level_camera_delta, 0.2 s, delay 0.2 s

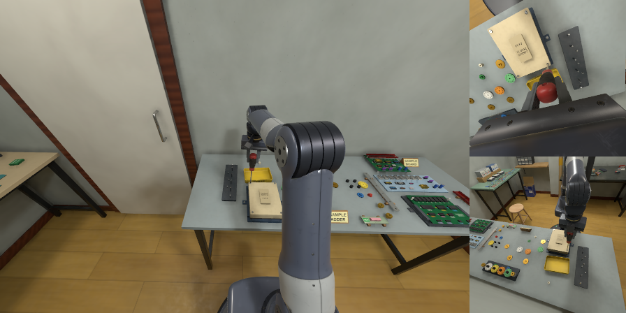R 84 480 552, 0 100 1, -99 0 11, 31. Base. Camera 1505, 0 64 77, 100 0 0

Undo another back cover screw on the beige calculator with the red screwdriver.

R499491500500521500491 B500500500
